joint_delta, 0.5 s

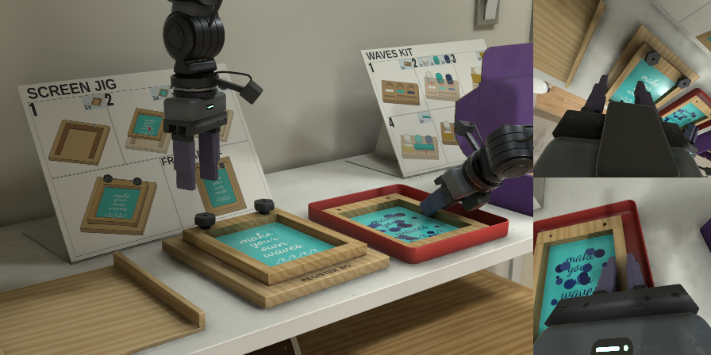R joints 34 51 -99 97 31 -39 -110, 461 -241 26, 76 8 -64, 11 -99 0, 19. L joints 101 30 -138 103 -47 1 -168, 452 221 147, 0 0 -100, 55 -84 0, 50. Torso joints 688. Base. Camera -548 622 450, 85 -44 -27, -46 -89 -1

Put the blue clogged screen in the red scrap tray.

R501498500498496497500512 L484619573601411433477500 T501 B500500500
